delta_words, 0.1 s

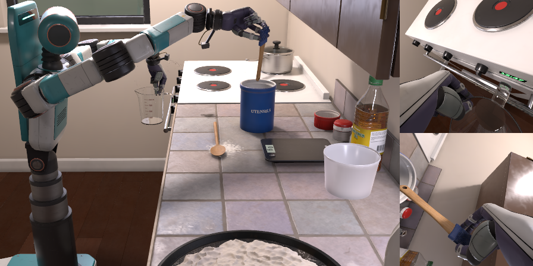R 194 266 1509, 76 31 -58, 65 -23 72, 30, tips 14 20 122, 25 65 123, 6 64 123, -8 29 64, -17 31 57. L -198 626 2079, -18 91 -38, -39 -42 -82, 0, tips 15 -43 121, 24 -54 121, 6 -55 122, -8 -29 64, -17 -31 56. Camera 1519, 0 37 93, 100 1 0

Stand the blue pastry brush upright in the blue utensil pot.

R right 11 down 24 away 16 tipnear 4 tipleft 1 close 15t505533488i496482495m500486494r500500499l501500501 L left 1 down 16 near 1 tipaway 0t504472484i497512495m499510495r500500499l501500500
